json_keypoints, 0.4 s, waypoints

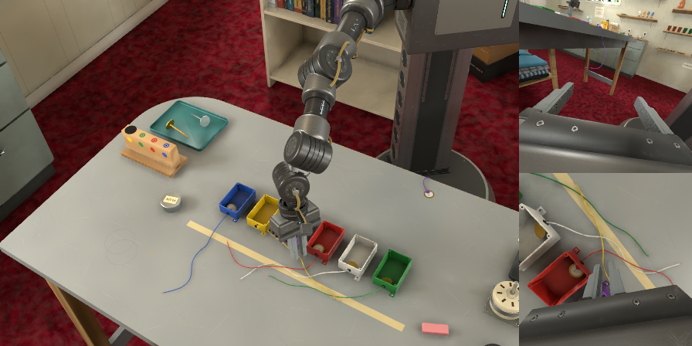R 690 -558 881, 24 2 -97, 44 -89 9, 13. L 474 137 744, -14 -98 -13, -99 14 -3, 110. Camera 1514 -609 2062, -68 -2 -73, 7 99 -8
{"right": {"points": [661.6, -561.1, 997.7, 682.7, -543.8, 879.7, 697.4, -573.2, 882.6]}, "left": {"points": [490.5, 255.3, 759.1, 409.9, 146.5, 742.2, 538.5, 128.2, 745.8]}}

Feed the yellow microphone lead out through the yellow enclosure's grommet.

{"right": {"points": [661.7, -560.8, 981.8, 682.9, -542.9, 863.9, 697.7, -572.3, 866.7]}, "left": {"points": [490.1, 255.3, 759.5, 409.4, 146.6, 742.5, 538.0, 128.3, 746.2]}}
